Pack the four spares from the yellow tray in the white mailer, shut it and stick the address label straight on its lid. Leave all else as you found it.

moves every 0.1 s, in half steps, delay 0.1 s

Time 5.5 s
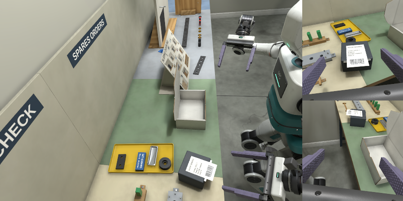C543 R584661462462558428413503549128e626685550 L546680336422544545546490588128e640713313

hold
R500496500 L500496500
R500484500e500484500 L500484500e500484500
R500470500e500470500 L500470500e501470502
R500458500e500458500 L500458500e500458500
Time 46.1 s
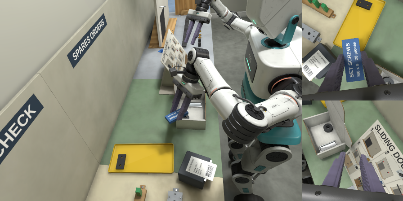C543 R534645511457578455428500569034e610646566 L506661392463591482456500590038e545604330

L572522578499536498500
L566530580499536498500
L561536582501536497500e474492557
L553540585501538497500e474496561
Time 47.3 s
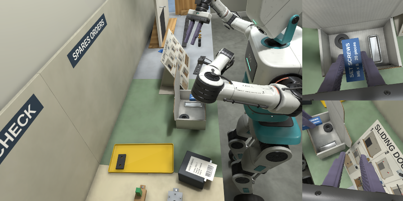C543 R534645511457578455428500569034e610645566 L537688442460591507518501598038e530609373

L497524508
L496512501
hold
hold
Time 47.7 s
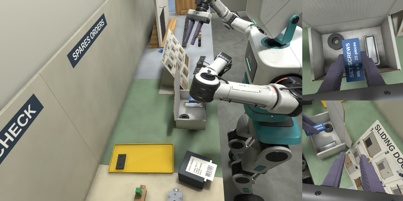C543 R534645511457578455428500569034e610645566 L536694446460591507518500598038e529613377

hold
L494506502
L488516502
L482534503
L477550502e494524502
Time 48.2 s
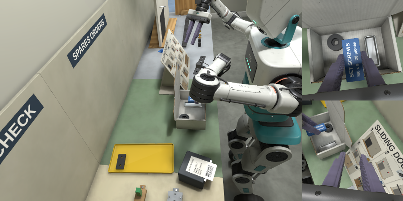C543 R534645511457578455428500569034e610645566 L535696446460591507518500598038e529614377

L482562503e495530508
L488566502
L496564501500502500500
L498556501
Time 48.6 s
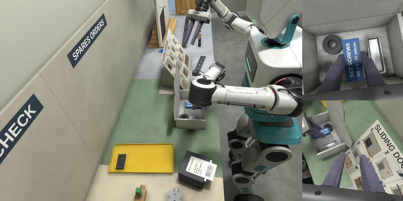C543 R534645511457578455428500569034e610645566 L531708446460591507518500598038e528620378

L500544500
L500534500
L500522500
L500514500500500500510
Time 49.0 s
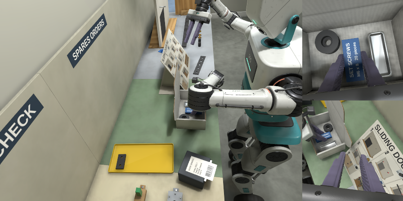C543 R534645511457578455428500569034e610645566 L531719447460591507518500598038e527627380

L500506500500500500508
hold
hold
hold
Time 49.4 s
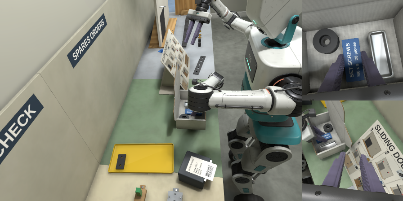C543 R534645511457578455428500569034e610645566 L531721446460591507518500598038e527629380

hold
hold
hold
L500490500
L502476499
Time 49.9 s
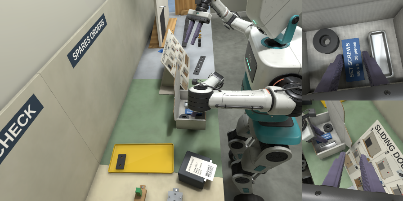C543 R534645511457578455428500569034e610645566 L531720446460591507518500598046e527628380

L503456501e502466495
L504436499
L506414498
L506402493500500500540
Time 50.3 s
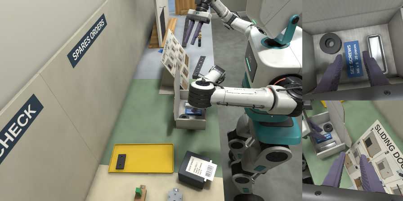C543 R534645511457578455428500569034e610645566 L532709446460591507518500598046e527622379

L503400475500500500540
L500406455500498500540e515442439
L493416436500498500540e519450420
L484426425498498501540e523462408
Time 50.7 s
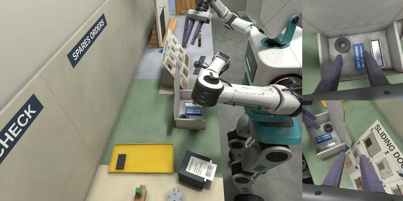C543 R534645511457578455428500569034e610645566 L532688440460591508518499598055e530610369

L473434418499496498527
L464440417
L456446416498498501500
L449452417498498501500
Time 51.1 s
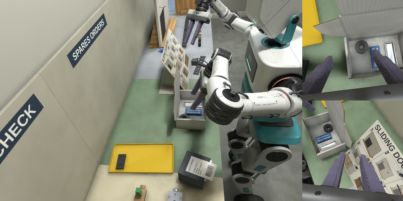C543 R534645511457578455428500569034e610645566 L526673422460591507516499599092e536605346

L440460420498496501500
L431464424
L424472428498496501500e537516439
L416478431e531514456
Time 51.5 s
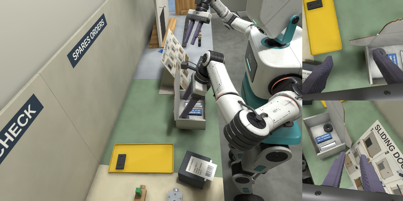C543 R534645511457578455428500569034e610645566 L512665404460591506515500599092e546608327

L410486438500496500500
L406494444
L404504451498498501500
L401510458499498503500
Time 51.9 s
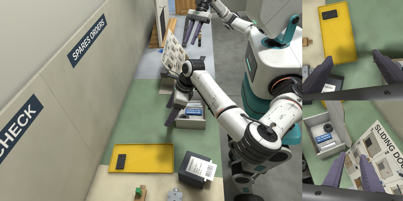C543 R534645511457578455428500569034e610645566 L493662391461592506512499599092e550612320

L399518463499496503500
L398524468
L399532476499498503500e473508530
L400540480e470508535
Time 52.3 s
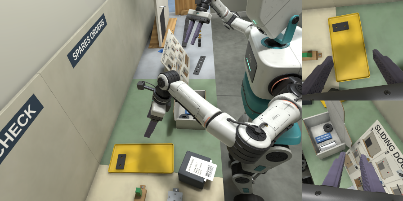C543 R534645511457578455428500569034e610645566 L471667382461592504510500599092e547616322

L403548485501498502500
L406558489501496502500
L411566491
L419570494499498503500
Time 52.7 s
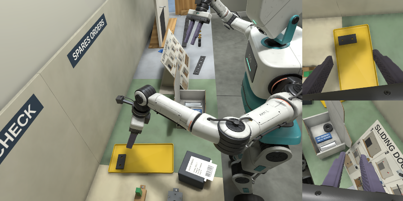C543 R534645511457578455428500569034e610645566 L450678378461592503508500600092e539619331

L428576497
L437580498
L452574499501498504500
L471562502
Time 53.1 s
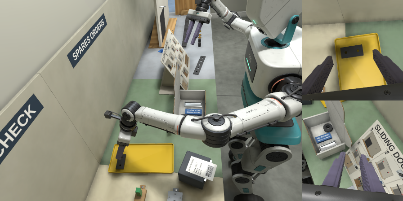C543 R534645511457578455428500569034e610645566 L435696376460592503507500600092e531630345

L484544504
L493528503
hold
L501504502
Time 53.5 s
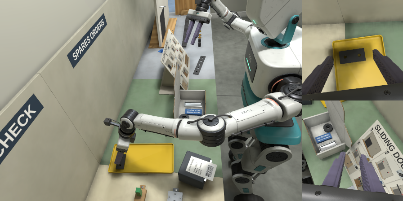C543 R534645511457578455428500569034e610645566 L433703376459591503507500600092e530634348

hold
hold
L497504499
L494510500
L490520502
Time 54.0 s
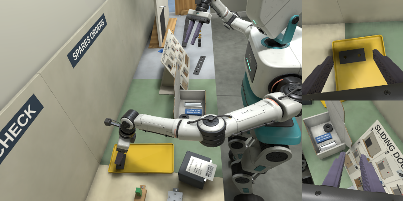C543 R534645511457578455428500569034e610645566 L433703376459591503507500600092e530634348

L487530500
L489536500
L494540500
L496536501
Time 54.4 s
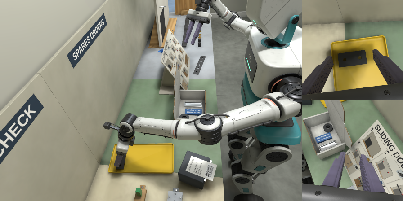C543 R534645511457578455428500569034e610645566 L430709376459591503507500600092e529637352

L496534500
L497528499
L498526501
L498520501
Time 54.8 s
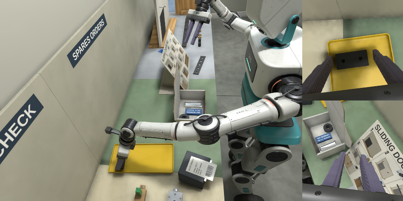C543 R534645511457578455428500569034e610645566 L430717376459591503507500600092e529642355

L501516502
L500510500
hold
L500502500
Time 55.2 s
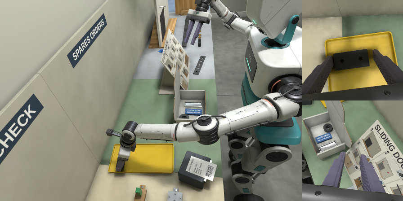C543 R534645511457578455428500569034e610645566 L429720376459591503507500600092e529644356

L500500500500500500481
hold
L500500500
hold
hold
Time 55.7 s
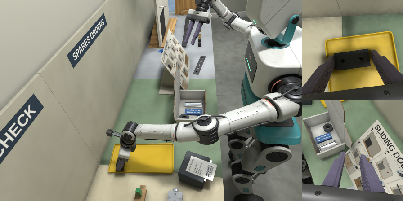C543 R534645511457578455428500569034e610645566 L429720376459591503507500600079e529644357

hold
L500500500500500500492
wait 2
L500490500
L500478500
L503454501
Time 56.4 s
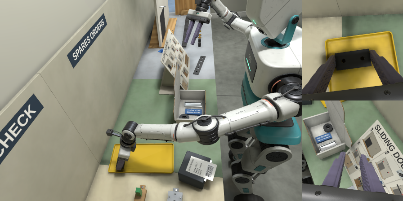C543 R534645511457578455428500569034e610645566 L429719376459591503507500600079e529644356

L507434502
L518414502
L529404504499502498500
L543400505
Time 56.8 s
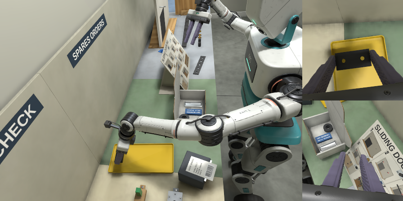C543 R534645511457578455428500569034e610645566 L432704377459591503507500600079e529636350

L554404507500502500500
L562410506500502500500e531448441
L569418508501504497500e533452447
L577424512
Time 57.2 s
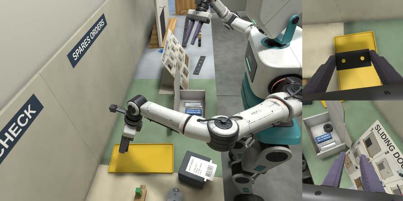C543 R534645511457578455428500569034e610645566 L444684378459591503508501600079e535624338

L582430514
L589436514500502500500
L592442517500504500500
L596452522501504497500
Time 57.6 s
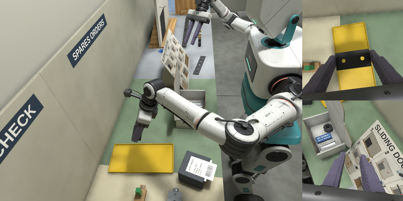C543 R534645511457578455428500569034e610645566 L462669381458591504510500599079e542617327

L599460525
L600468528499502498500e525480480
L601474535499504498500e520480486
L601482541e512484493
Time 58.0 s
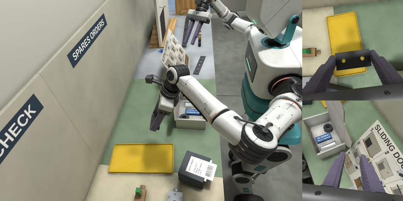C543 R534645511457578455428500569034e610645566 L484661387459591505512500599079e549613321

L600492544501502497500e506484500
L597500549
L596508556501504497500
L590516562
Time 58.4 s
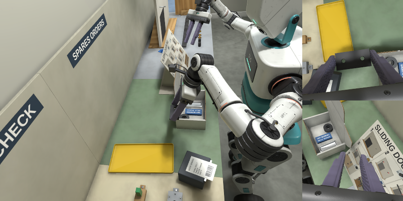C543 R534645511457578455428500569034e610645566 L505660397459591505514500599079e551610320

L586522568
L579530573499504498500e466470564
L573536575
L565542576
